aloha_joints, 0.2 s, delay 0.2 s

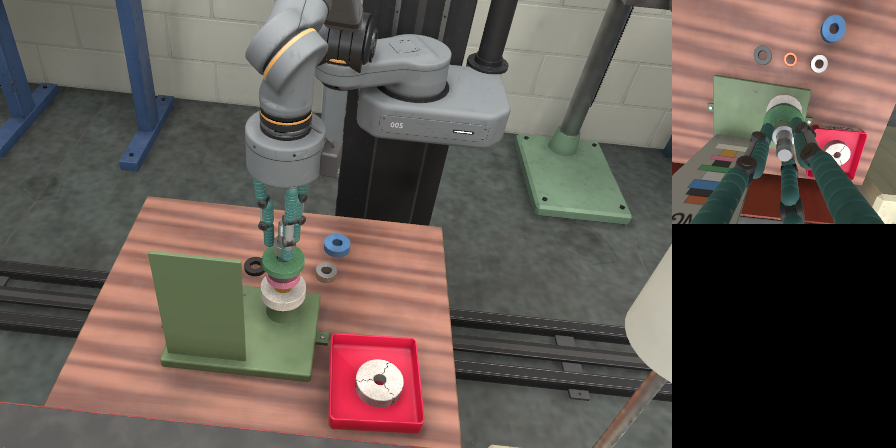R joints 65 -58 31 82 -22 79 -81, 527 -195 902, -1 0 -100, -78 63 1, 28. Torso joints 654. Base. Camera 1136 -118 1499, -74 0 -67, -7 99 8
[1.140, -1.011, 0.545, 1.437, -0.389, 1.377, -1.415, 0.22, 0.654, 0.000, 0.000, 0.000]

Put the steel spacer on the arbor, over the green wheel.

[1.158, -1.031, 0.569, 1.469, -0.362, 1.305, -1.389, 0.34, 0.654, 0.000, 0.000, 0.000]
